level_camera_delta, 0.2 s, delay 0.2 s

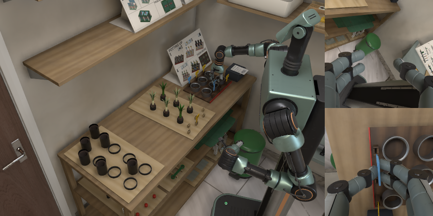R 362 1263 1676, -4 100 2, -80 -5 60, 0, tips 0 -7 144, 12 6 146, -12 6 146. L 348 1155 1004, 30 53 79, 79 -60 11, 44, tips 0 31 145, 12 -30 147, -12 -30 147. Base. Camera 1409, 0 67 74, 100 0 0

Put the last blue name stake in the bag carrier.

R551510562500502500500t500523487i500481490m500481490 L500500500500500500501t500500500i500499500m500499500 B500500500
